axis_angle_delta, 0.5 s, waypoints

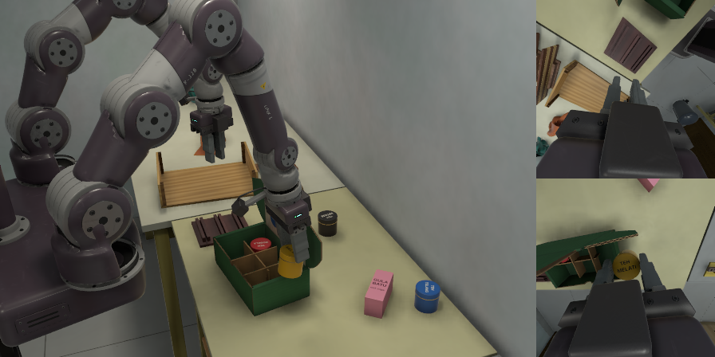R 432 -168 164, 14 -1 -99, -7 -100 0, 48. L 453 223 211, -1 -1 -100, -98 -19 1, 21. Base. Camera -67 -955 821, 44 77 -47, 86 -51 -4

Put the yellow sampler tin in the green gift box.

right position: 2.5 13.4 -2.7; rotation: -0.05 -1.00 0.00 9.0; gripper: 4.5
left position: 0.0 0.1 0.0
base: 0.0 0.0 0.0
